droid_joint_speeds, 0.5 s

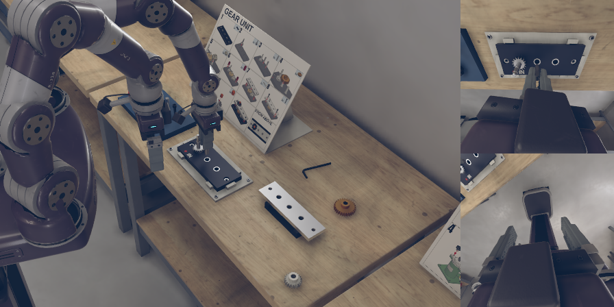R joints -36 -3 25 120 0 38 36, 286 -27 337, 0 0 -100, 0 -100 0, 94. L joints 6 52 26 83 0 20 4, 469 230 91, 0 0 -100, 17 -99 0, 11. Torso joints 885. Base. Camera 177 -1029 1256, 20 70 -68, 96 -27 0

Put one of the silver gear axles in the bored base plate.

[0.00, 0.00, 0.00, 0.00, 0.00, 0.00, 0.00, 0.00, 0.00, 0.06, 0.00, -0.04, 0.00, -0.02, 0.00, 1.00, 0.000, 0.000, 0.000, 0.000]
